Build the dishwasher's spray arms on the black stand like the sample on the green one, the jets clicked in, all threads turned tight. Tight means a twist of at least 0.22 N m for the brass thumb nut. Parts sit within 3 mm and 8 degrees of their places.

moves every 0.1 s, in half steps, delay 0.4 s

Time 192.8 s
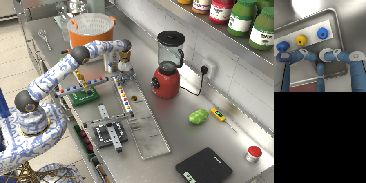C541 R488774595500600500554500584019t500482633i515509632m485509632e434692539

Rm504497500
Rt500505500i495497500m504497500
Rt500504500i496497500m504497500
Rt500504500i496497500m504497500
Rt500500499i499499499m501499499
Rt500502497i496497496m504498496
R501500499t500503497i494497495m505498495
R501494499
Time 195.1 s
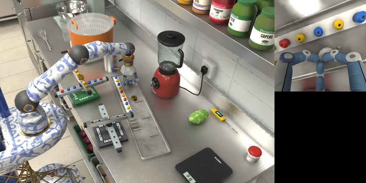C541 R494770579500600500554500584008t500488632i511507633m489506633e435684529

R500500500
hold
hold
R501502499
R503508497
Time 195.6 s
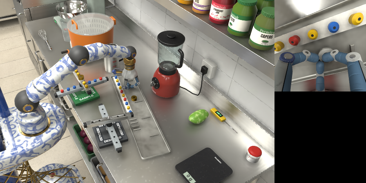C541 R495772574500600500554500584008t500488632i511507633m489506633e435683526

R503510497
R501510499
R499508499
R499510499
R500500500
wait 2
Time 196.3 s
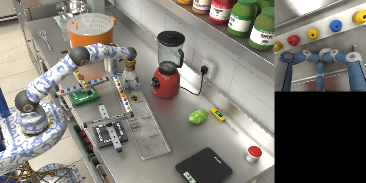C541 R496774573500600500554500584008t500488632i511507633m489506633e436684526

hold
hold
hold
Rt500502499m505499497
Rt500501500i498499499m502500499
